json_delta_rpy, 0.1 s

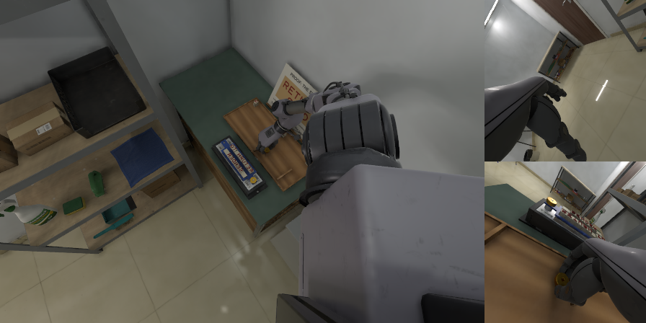R 109 -557 803, 0 0 -100, 85 53 0, 24, tips 15 26 124, 22 64 125, 5 64 125, -11 40 66, -27 38 59. L 276 280 932, -1 34 -94, -92 -37 -12, 96, tips 15 12 123, 26 -105 124, 5 -106 125, -16 -106 122, -40 -102 103. Base. Head -83 66. Camera 167 -59 1751, 5 -41 -91, -99 -12 0

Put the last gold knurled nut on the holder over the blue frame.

{"right": {"grip": 0.08, "thumb": {"thumb_x": 0.0, "thumb_y": 4.7, "thumb_z": -1.0}, "index": {"index_x": -0.1, "index_y": -1.6, "index_z": -0.3}, "middle": {"middle_x": 0.0, "middle_y": -2.2, "middle_z": -1.1}, "ring": {"ring_x": 0.2, "ring_y": 0.0, "ring_z": -1.5}, "little": {"little_x": 0.0, "little_y": 0.0, "little_z": -1.9}}}
